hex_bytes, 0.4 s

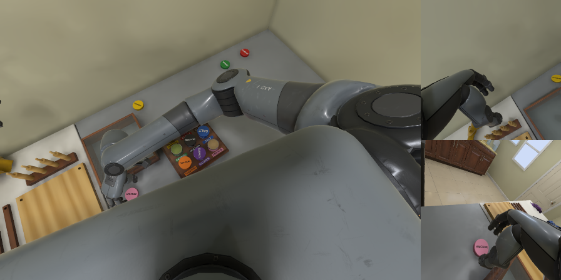R -294 662 63, -1 100 -1, -42 -1 -91, 59, tips 17 9 123, 27 85 124, 6 84 125, -13 40 67. L -533 380 222, 1 100 1, 56 1 -83, 53, tips 17 -12 124, 27 -81 125, 6 -81 125, -13 -41 66. Base. Head -23 69. Camera 750, 0 93 36, 100 0 0

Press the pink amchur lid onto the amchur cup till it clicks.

7838B494B7F48058456238008008007FC7EE7F78008008008008008007FC7FE802800800800738800800800800800800800800800800800800800800800800800
